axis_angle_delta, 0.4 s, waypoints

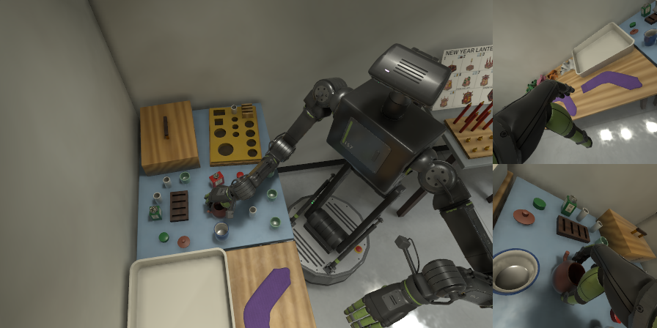R 522 -259 44, 1 0 -100, 54 -84 1, 69, tips 15 3 125, 23 86 125, 6 88 125, -10 40 66, -21 39 59. L 435 338 343, -1 1 -100, -96 29 1, 96, tips 15 12 123, 21 -106 124, 4 -106 125, -13 -107 122, -28 -104 102. Base. Camera 773 257 1236, -33 -43 -84, -80 60 0

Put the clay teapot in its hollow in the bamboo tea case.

right position: 0.0 0.0 0.0; rotation: -0.08 0.45 -0.89 0.7; gripper: 5.1; thumb: 0.0 1.6 -0.1; index: 0.0 -0.9 -0.1; middle: 0.0 -1.0 -0.1; ring: 0.0 0.0 -0.3; little: 0.0 0.0 -0.2
left position: 0.0 -0.1 0.0
base: 0.0 0.0 0.0
